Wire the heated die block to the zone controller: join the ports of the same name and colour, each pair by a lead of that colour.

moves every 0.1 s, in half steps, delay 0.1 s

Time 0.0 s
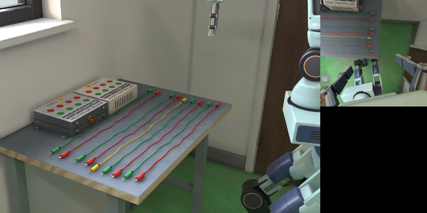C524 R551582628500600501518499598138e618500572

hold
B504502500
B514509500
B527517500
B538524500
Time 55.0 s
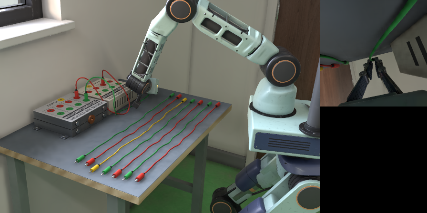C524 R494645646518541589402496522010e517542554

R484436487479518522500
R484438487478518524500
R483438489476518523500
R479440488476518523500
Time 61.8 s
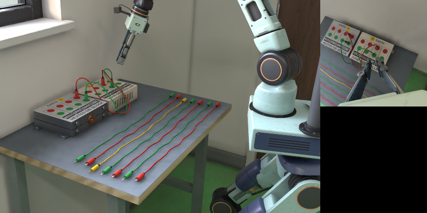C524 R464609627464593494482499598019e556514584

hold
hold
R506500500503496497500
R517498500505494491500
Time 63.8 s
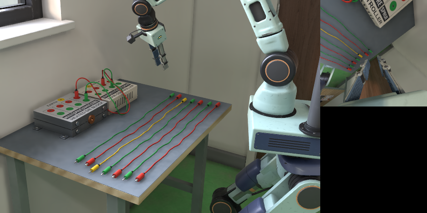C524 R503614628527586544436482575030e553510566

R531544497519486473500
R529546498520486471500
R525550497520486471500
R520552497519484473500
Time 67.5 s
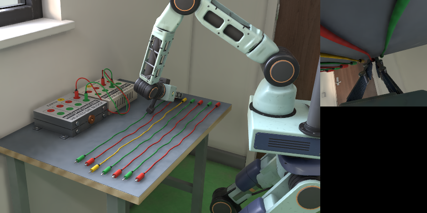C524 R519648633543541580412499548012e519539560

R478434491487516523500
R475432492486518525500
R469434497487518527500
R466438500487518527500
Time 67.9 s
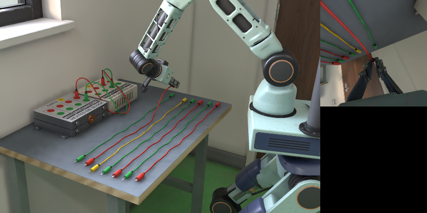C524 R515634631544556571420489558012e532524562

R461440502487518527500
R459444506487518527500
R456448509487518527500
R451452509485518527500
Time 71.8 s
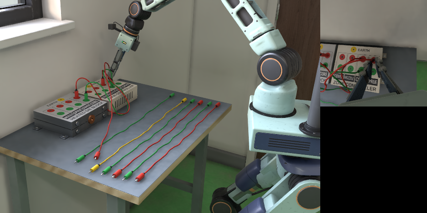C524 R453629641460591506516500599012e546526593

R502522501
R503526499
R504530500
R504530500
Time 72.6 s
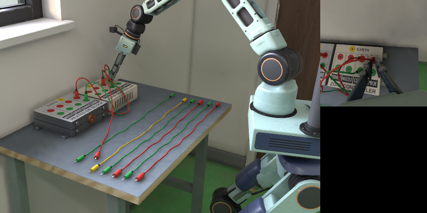C524 R453632641458590507516500599012e546526594

R500498500
hold
hold
hold
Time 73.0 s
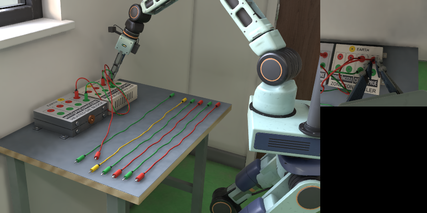C524 R453631641460591506516500599012e545527593

R500498500500500500510
R500498500500500500508
hold
hold
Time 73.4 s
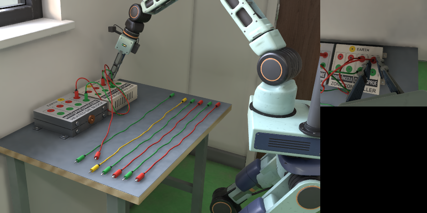C524 R453631641460591506516500599021e545527593

R503494499
R507482498
R513464499
R518444498
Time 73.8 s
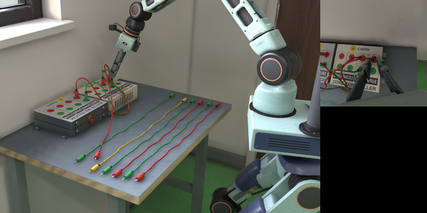C524 R454628640460591506516500599021e546525593

R522432498
R525428497
R520438497
R514456497
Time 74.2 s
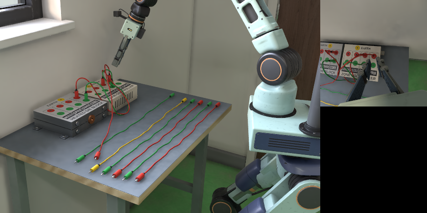C524 R459614640460591506516500599021e552519588

R509478499
R504492501
R500498500
hold
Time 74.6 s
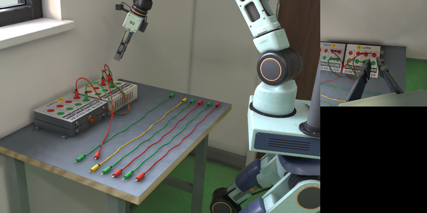C524 R461609640460591506516500599021e555516586

hold
R499500487497502497500
R498500471491506495500
R497498452485512490500
R497498435481516484500
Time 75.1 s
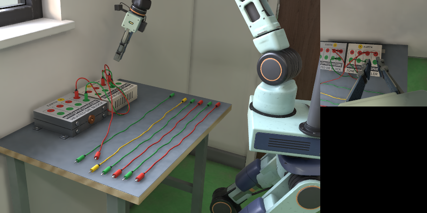C524 R460609637462592504518503598021e554516586

R495498423479518483500
R495498419477520482500
R496498417476520480500
R496498417476520480500
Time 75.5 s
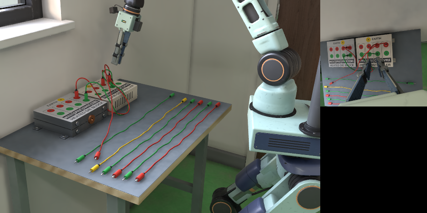C524 R460609621473596494532515593021e550517581

R495498419475520482500
R496498421475520482500
R496500421475520482500
R495500419475518482500
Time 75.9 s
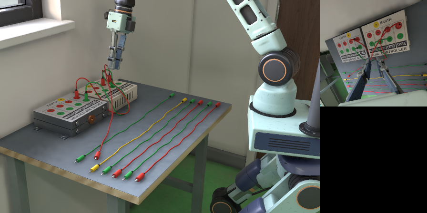C524 R459608601487596477551527582021e543520579

R495498419477518482500
R495498419475520482500
R496498421475520482500
R494500421475520482500
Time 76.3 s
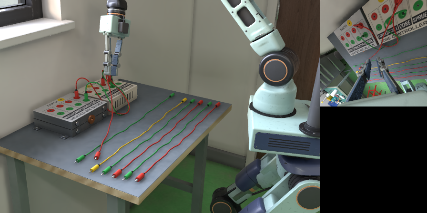C524 R458608585494593463565531569021e540522577

R494500421475520482500
R495498419475520482509
R496500421475520482500
R496504421476520480500
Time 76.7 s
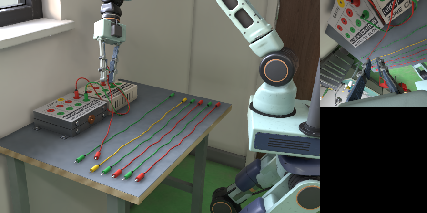C524 R457608567500585447579533552021e536524576

R495508423475520482500
R495514423477520482500
R498524428477520482500
R496534432475520482500
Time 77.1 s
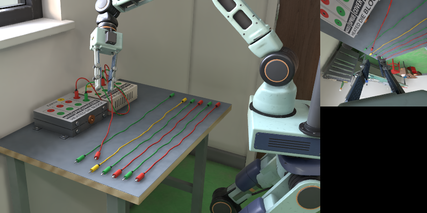C524 R456610550502574433590528534030e533527575

R496544438475522482500
R498554445477522482500
R498562454477520482500
R497568463477520482500
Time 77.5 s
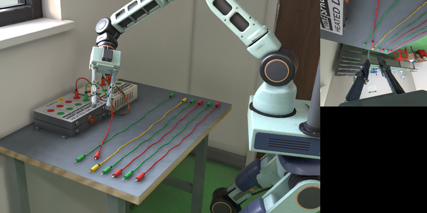C524 R455619536500560420597519514030e529532577

R498572467477520482500
R498568471479520483500
R498562478482518486500
R499548485487512490500
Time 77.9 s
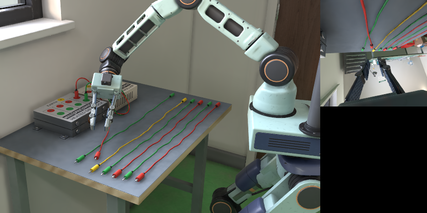C524 R455634528495546411600506497030e523543582

R500532489492508493500
R499520491495504496500
R501512496498502499500
R501506498
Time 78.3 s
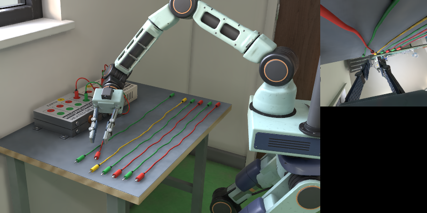C524 R455642525491539408600500491030e520551585

hold
hold
hold
R498502493500500500489
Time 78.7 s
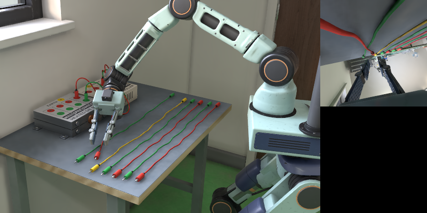C524 R455643525491539408599500490030e520551585

R499504485
R499512474
R498520471
R499526476
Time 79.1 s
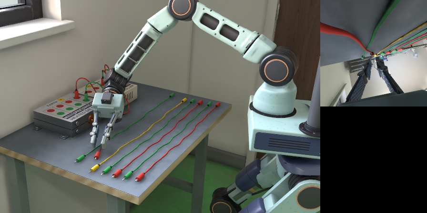C524 R455645521491539408600500490019e519551584

R499528485
R500520494
R501512498
hold
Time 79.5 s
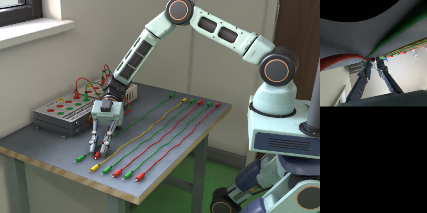C524 R455650518491539408600500490019e517555583

hold
R500502500501500498491
R500502500501500498491
R500502500501500498481
hold
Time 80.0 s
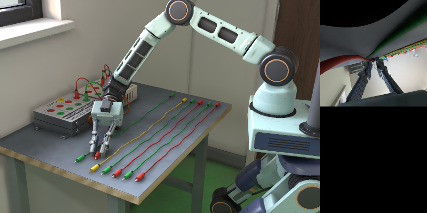C524 R454650518491539408600500490013e516556583

hold
hold
hold
hold
R501490503504498501500
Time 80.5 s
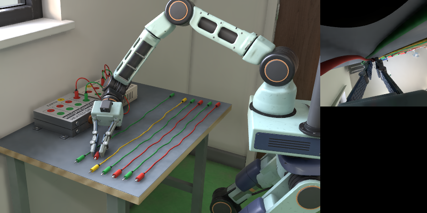C524 R454650518491539408599500490012e516556583

R501474509507496503500
R499452514515492506500
R495436519522488509500
R489426524526484510500
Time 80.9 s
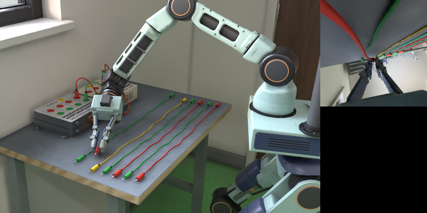C524 R454645520493544410600502493012e519549581

R487428527528484511500
R482432530530484512500
R480434531530484512500
R474438533530484512500
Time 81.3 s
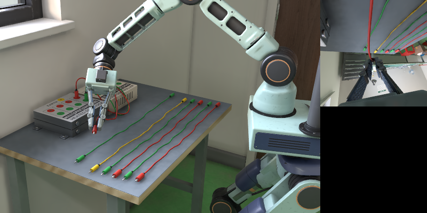C524 R452629526498562421599511506012e524536573

R474442535529484513500
R471446536529484513500
R468448539530484512500
R465456540530486512500
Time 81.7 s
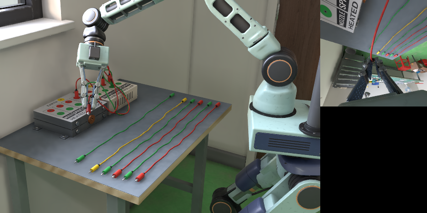C524 R446615534499578437596518521012e527530566

R464462542530484512500
R466468545530484512500
R462476548529484513500
R462482549529484513500
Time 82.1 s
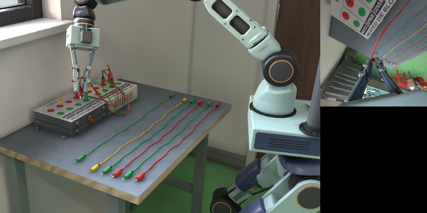C524 R438606543498590457591519537012e525532561

R462488549532486512500
R462494549532486512500
R462496549531484514500
R461500551529484513500
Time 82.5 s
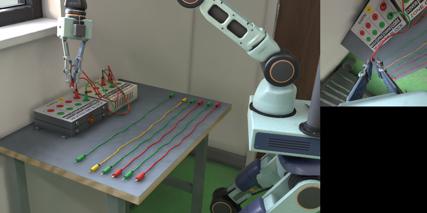C524 R430603554493597478584517551012e521536558

R463504550530484512500
R464512548532484512500
R466518545531486514500
R472534539531486514500
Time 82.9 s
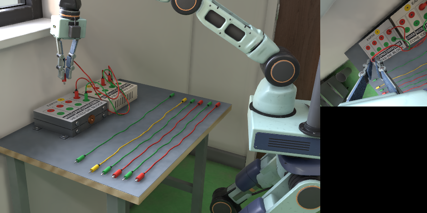C524 R421604565486599499576511564012e518540555

R478548530529484513500
R484558519527486513500
R491562512525488512500
R497560503519492507500
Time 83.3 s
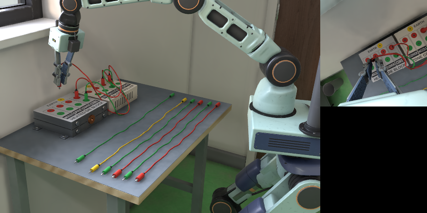C524 R416613572475595518567503574012e520537550

R498552499509496504500
R499538502504498501500
R499524502
R500512500
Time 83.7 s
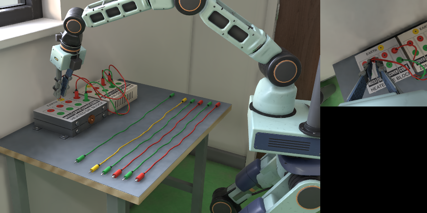C524 R415624573471592526564498577012e520537546

R500506500
hold
hold
hold
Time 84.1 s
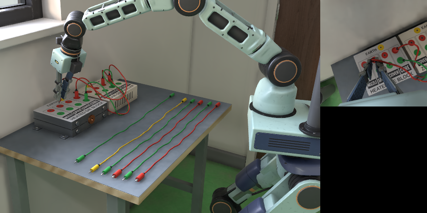C524 R415626573471592526564499577012e519538546

R502508501
R502516501502502501500
R502518501
R500514500502500501500
R499514502
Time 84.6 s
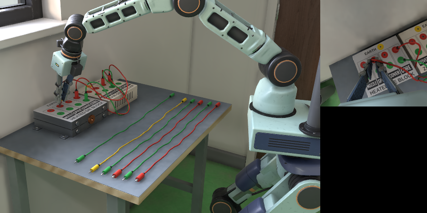C524 R415629573471592527564498577012e519538545

R500518500
R500524500
R500528500
R501534498
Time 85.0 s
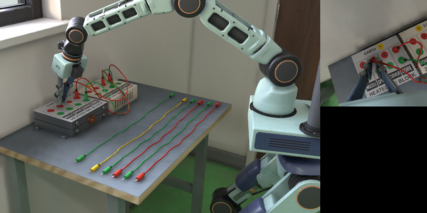C524 R415630573469591527564498577012e519539544

R503540499
R503540499
R503530499
R501516498
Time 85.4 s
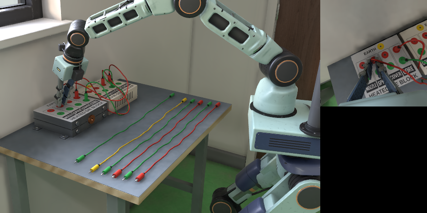C524 R415632573468591528564499577012e519539544

R500504500
R500500500
hold
hold
